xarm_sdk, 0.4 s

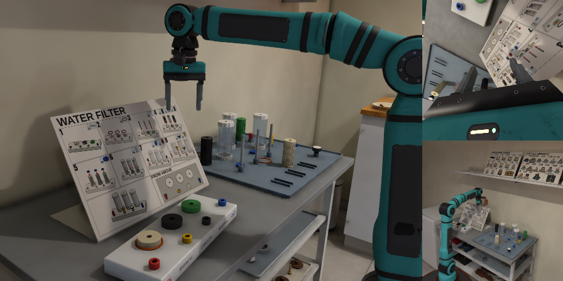R 639 114 264, 0 0 -100, 71 70 0, 72. Camera 10 891 461, 54 -79 -28, -82 -57 4
arm.set_servo_cartesian([639.3, 114.5, 264.1, -180.0, -0.3, 134.7])
arm.set_gripper_position(558)

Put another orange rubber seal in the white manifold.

arm.set_servo_cartesian([701.7, -9.1, 281.2, -179.7, 0.1, 140.2])
